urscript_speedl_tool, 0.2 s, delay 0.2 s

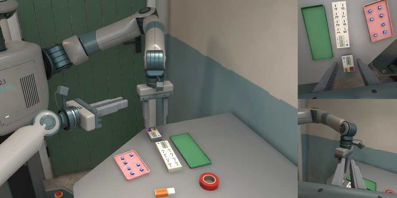R -96 410 796, 74 8 67, 67 0 -74, 16. L 17 564 915, 0 100 0, -95 0 -31, 60. Camera 1492, -1 45 89, 100 1 0

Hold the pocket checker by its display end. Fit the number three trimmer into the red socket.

speedl(in_tool([0.000, 0.000, 0.000, 0.00, 0.00, 0.00]), a=5) # right
rq_move(224) # right
speedl(in_tool([0.001, -0.001, -0.006, 0.00, 0.00, 0.00]), a=5) # left
rq_move(135) # left
